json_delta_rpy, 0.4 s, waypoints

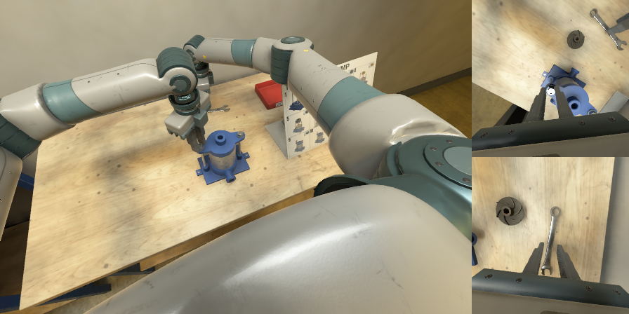R 754 -218 45, 0 0 -100, 96 -27 0, 34. L 471 -88 185, 0 0 -100, 56 -83 0, 23. Base. Head -28 60. Camera 117 -33 692, 44 -23 -87, -47 -88 0

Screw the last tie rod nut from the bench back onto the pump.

{"right": {"position": {"x": 0.0, "y": 0.1, "z": 0.0}}, "left": {"position": {"x": 0.0, "y": -1.3, "z": -0.9}, "rotation": {"roll": 0.0, "pitch": 0.0, "yaw": -11.5}, "grip": 0.00}, "head": {"pan": 0.1, "tilt": 0.0}}
